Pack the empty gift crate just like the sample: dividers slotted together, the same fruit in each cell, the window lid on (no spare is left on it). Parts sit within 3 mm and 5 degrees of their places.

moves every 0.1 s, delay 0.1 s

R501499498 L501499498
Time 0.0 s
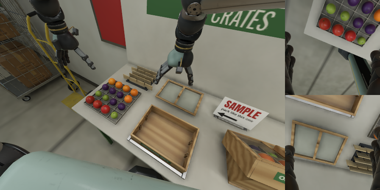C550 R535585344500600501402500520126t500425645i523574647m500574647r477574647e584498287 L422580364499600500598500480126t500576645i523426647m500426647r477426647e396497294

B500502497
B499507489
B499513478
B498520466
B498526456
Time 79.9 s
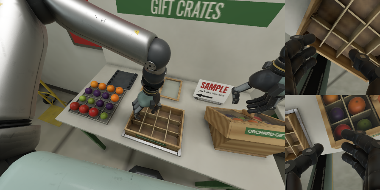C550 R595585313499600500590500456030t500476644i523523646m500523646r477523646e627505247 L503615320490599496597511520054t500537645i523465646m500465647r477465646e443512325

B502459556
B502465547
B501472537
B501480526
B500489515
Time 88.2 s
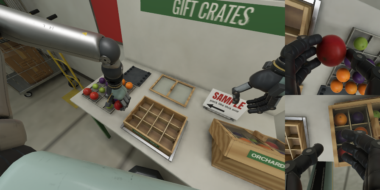C550 R595584312500600500590500456030t500476644i523523646m500523646r477523646e628505246 L468621335491600503404491526047t500531645i523475646m500466647r477473646e410519321

L525500481500482501500
L525499482500482501500e532492506
L525501482500482501500e534489503
L524506483500483501500e532498505
L518512486500487501500e524508508
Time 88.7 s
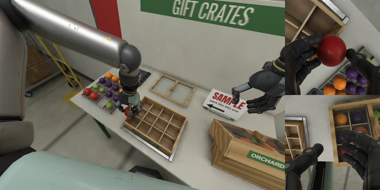C550 R595585312500600500590500456030t500476644i523523646m500523646r477523646e628505246 L483622326487599500401488492047t500531645i523475646m500466647r477473646e427515325

L509517492500493500500e515512508
L502515497
L499507499500499499500
hold
hold
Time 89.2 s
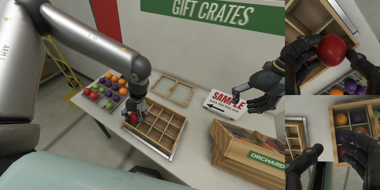C550 R595585312499600500590500456030t500476644i523523646m500523646r477523646e627505246 L488629322487599498403487480047t500531645i523475646m500466647r477473646e435520328

hold
L499504498499500500500
L497509497
L496511497499501500500
L497510498r500503499
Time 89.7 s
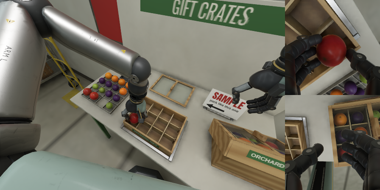C550 R595585312499600500590501456030t500476644i523523646m500523646r477523646e627505246 L488631321487599497403487480047t500531645i523475646m500466647r477473646e435521329

L498507499
L498504499
hold
hold
hold
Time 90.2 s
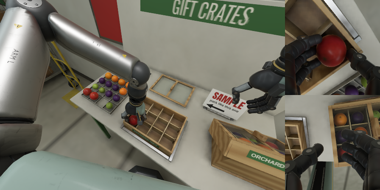C550 R595585312499600500590500456030t500476644i523523646m500523646r477523646e627505246 L487634321487599497403486481047t500531645i523475646m500466647r477474646e435524330

hold
hold
hold
L498499499
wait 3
L499501499t500495499m500506499r500501500
L499502499t500501500i500501500m500501500r500501500
Li500499500m500499500r500499500
L499498499t500501500
L499494498t500501500i500498500m500499500r500499500
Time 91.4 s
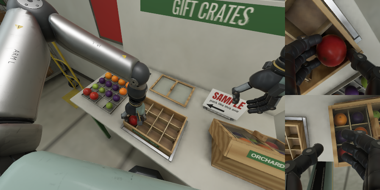C550 R595585312499600500590500456030t500476644i523523646m500523646r477523646e627505246 L487635321487599497403486481050t500532645i523474646m500465647r477473646e435524330

L499490499t500501500i500498500m500499500r500499500
L500483500t500505500i500492500m500496500r500493500
L498478502t500508500i500489501m500493500r500489501
L483482511501498500500i500490500m500495499e480487492
L466490521503497500500i500494500m500498499e465493491
